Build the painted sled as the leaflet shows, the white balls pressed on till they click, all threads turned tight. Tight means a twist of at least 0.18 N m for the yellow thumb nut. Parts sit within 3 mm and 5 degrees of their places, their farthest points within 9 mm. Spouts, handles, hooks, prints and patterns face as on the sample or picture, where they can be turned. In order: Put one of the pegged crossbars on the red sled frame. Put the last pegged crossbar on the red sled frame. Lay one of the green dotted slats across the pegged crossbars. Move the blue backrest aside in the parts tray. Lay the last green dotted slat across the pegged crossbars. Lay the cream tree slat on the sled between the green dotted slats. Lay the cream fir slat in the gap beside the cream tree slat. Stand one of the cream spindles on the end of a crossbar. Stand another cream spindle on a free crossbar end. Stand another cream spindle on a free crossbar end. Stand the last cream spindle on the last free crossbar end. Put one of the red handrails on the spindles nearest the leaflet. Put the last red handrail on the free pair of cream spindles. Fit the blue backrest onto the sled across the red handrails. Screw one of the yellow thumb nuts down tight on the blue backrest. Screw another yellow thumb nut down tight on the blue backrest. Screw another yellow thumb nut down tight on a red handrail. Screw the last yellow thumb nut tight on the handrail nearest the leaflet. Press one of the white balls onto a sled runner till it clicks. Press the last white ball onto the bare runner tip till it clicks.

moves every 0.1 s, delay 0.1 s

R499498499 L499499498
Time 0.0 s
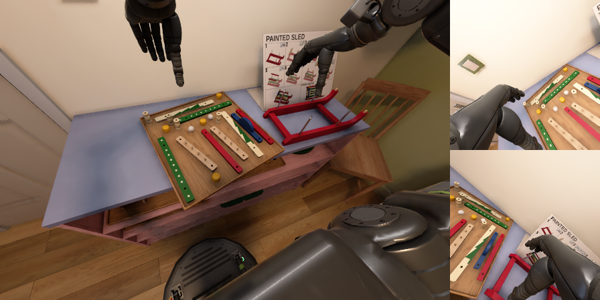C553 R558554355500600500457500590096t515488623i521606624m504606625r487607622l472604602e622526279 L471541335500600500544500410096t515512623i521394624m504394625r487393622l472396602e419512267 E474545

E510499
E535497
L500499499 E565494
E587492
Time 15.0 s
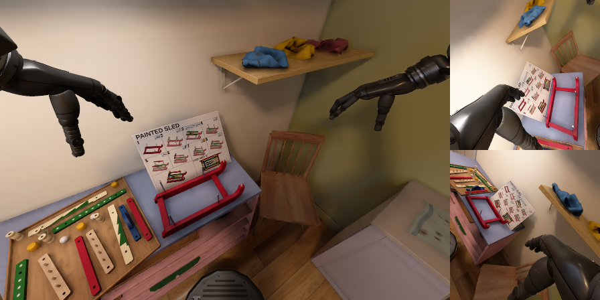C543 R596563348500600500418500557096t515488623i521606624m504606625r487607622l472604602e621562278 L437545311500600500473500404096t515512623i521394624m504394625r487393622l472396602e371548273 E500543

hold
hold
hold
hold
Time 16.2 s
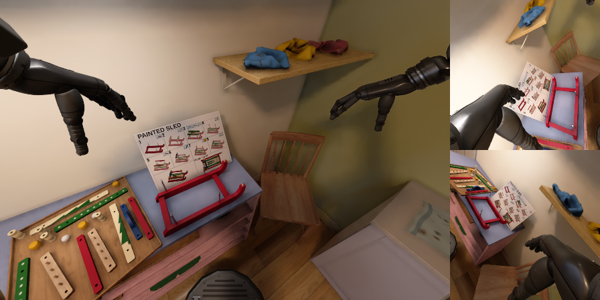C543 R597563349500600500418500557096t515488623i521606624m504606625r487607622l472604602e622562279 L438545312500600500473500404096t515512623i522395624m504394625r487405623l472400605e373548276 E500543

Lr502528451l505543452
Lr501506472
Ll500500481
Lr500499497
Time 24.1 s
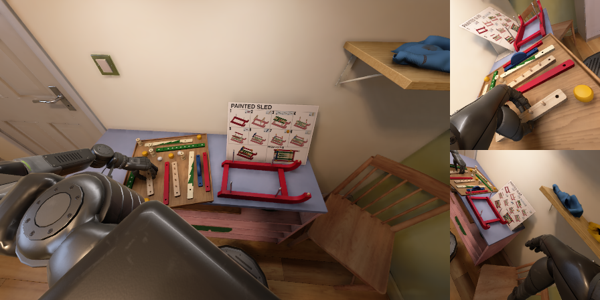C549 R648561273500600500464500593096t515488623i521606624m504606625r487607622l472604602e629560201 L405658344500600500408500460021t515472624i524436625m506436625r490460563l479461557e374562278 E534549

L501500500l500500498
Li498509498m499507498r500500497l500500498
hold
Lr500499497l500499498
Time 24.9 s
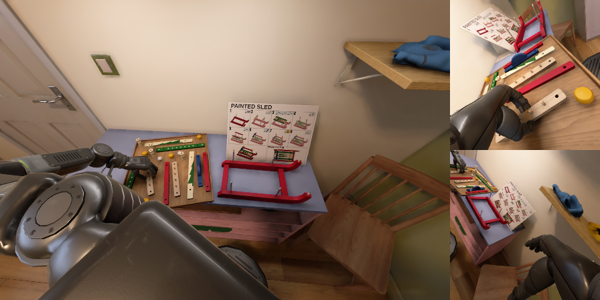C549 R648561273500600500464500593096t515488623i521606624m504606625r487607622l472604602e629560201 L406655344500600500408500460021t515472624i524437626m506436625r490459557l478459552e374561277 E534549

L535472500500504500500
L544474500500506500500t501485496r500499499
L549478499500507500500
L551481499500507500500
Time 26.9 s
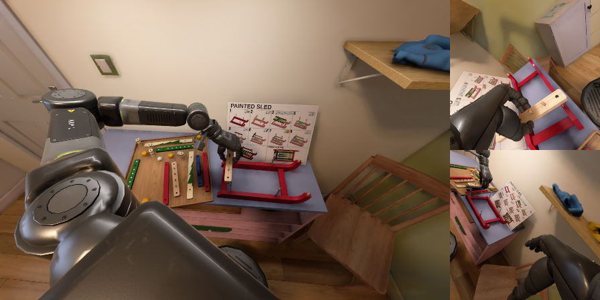C549 R648561273500600500464500593096t515488623i521606624m504606625r487607622l472604602e628560201 L503620341500600500400500507021t515472624i524437626m506436625r490458556l478458550e403555329 E534549

L504507500
L498506499
L498503499
hold
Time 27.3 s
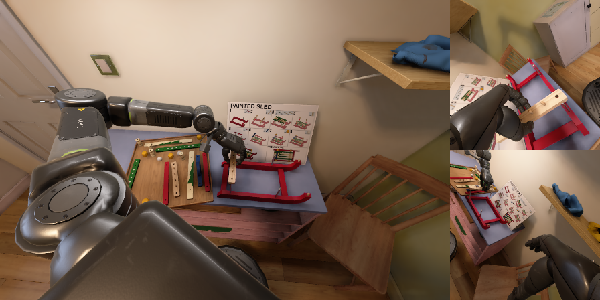C549 R648561273500600500464500593096t515488623i521606624m504606625r487607622l472604602e628560201 L506623341500600500400500508021t515472624i524437626m506436625r490458556l478458550e408557332 E534549

hold
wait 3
L498499499
hold
hold
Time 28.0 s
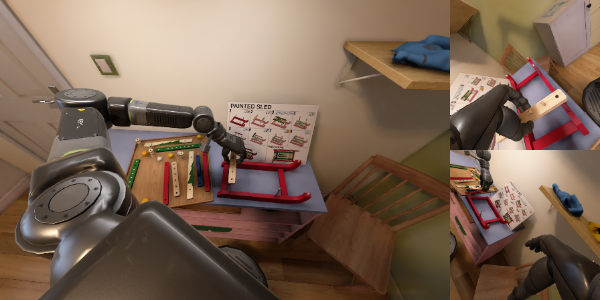C549 R648561273500600500464500593096t515488623i521606624m504606625r487607622l472604602e628560201 L506623341500600500400500508021t515472624i524437626m506436625r490458556l478458550e407557332 E534549

L499499499
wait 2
L498501500499500500500
L497503500499501500500
hold
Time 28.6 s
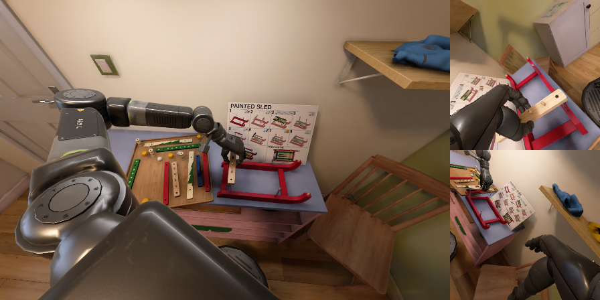C549 R648561273500600500464500593096t515488623i521606624m504606625r487607622l472604602e628560201 L505624341500600500400500508021t515472624i524437626m506436625r490458556l478458550e407557332 E534549

L499501500
hold
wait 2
L499500500
hold
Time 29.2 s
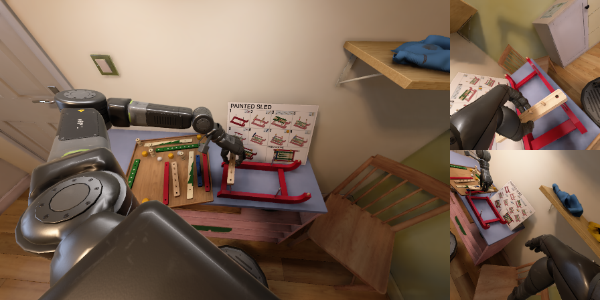C549 R648561273500600500464500593096t515488623i521606624m504606625r487607622l472604602e628560201 L505624341500600499400500509021t515472624i524437626m506436625r490458556l478458550e407557332 E534549

L500500500
L500501500
hold
L499501499
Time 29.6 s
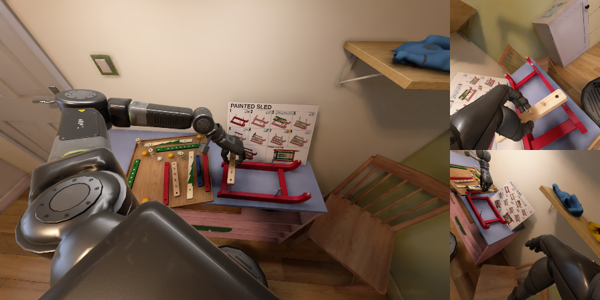C549 R648561273500600500464500593096t515488623i521606624m504606625r487607622l472604602e628560201 L505625342500600500400500509021t515472624i524437626m506436625r490458556l478458550e407557332 E534549

L499502499
L499502499
L499504500
L499506500
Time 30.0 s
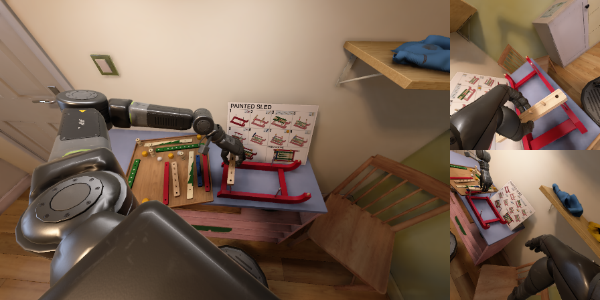C549 R648561273500600500464500593096t515488623i521606624m504606625r487607622l472604602e628560201 L505626342500600500400500509021t515472624i524437626m506436625r490458556l478458550e407557332 E534549

hold
hold
hold
L500498499502500500500
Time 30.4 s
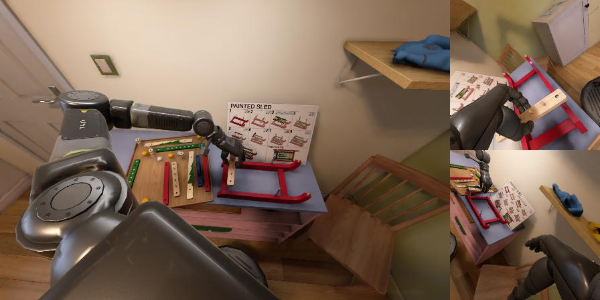C549 R648561273500600500464500593096t515488623i521606624m504606625r487607622l472604602e628560201 L505628342500600499400500509021t515472624i524437626m506436625r490458556l478458550e408558332 E534549

L501498498504500500500
L501500498
L499502499
L498503500
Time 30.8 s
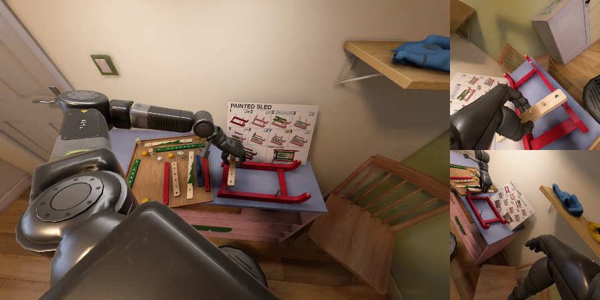C549 R648561273500600500464500593096t515488623i521606624m504606625r487607622l472604602e628560201 L505627341500600503400500509021t515472624i524437626m506436625r490458556l478458550e408558332 E534549

hold
L498500500
L498500500
L497501500
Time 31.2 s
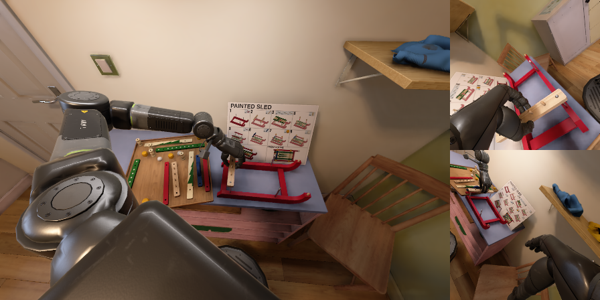C549 R648561273500600500464500593096t515488623i521606624m504606625r487607622l472604602e628560201 L505629342500600503400500509021t515472624i524437626m506436625r490458556l478458550e407558332 E534549

hold
L499500499
L500500499
L501500499
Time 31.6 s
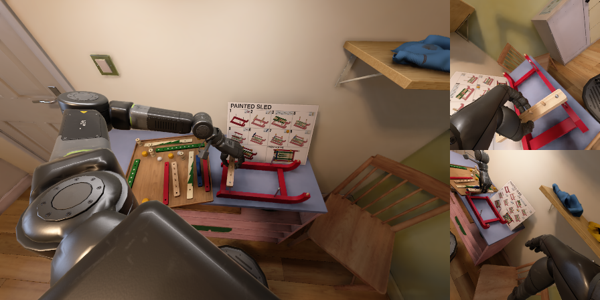C549 R648561273500600500464500593096t515488623i521606624m504606625r487607622l472604602e628560201 L504629342500600503400500509021t515472624i524437626m506436625r490458556l478458550e407558332 E534549

L501500500
hold
hold
L498495500498500500500
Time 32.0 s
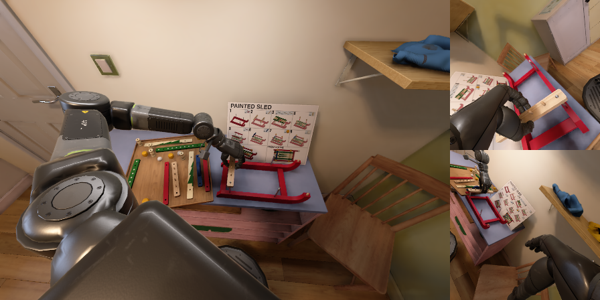C549 R648561273500600500464500593096t515488623i521606624m504606625r487607622l472604602e628560201 L505629342500600503400500509021t515472624i524437626m506436625r490458556l478458550e408558332 E534549

L496492500497500500500
L497494501497500500500
L498500500
L500502499
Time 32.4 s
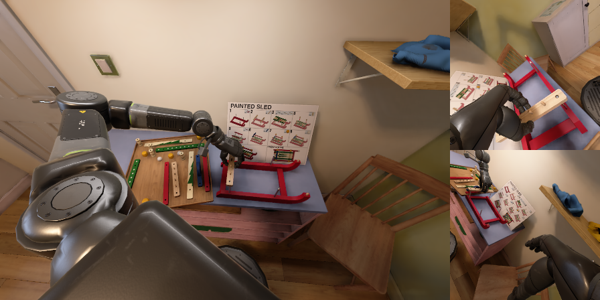C549 R648561273500600500464500593096t515488623i521606624m504606625r487607622l472604602e628560201 L504628342500600500400500509021t515472624i524437626m506436625r490458556l478458550e407558332 E534549

L501502499
hold
L501501499
L501500499
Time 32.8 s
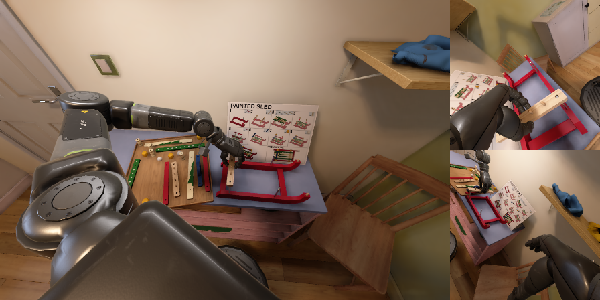C549 R648561273500600500464500593096t515488623i521606624m504606625r487607622l472604602e628560201 L504629342500600499400500509021t515472624i524437626m506436625r490458556l478458550e408558332 E534549

L501500499
L499500500
hold
L498500500
